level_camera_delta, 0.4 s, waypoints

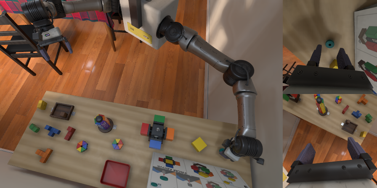R -400 516 461, 18 85 -49, -92 -4 -40, 94. L 385 809 69, 0 100 0, -66 0 -75, 46. Base. Camera 864, -4 90 43, 100 5 0

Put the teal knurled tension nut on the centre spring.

R500500500 L500531500499500500500 B500500500
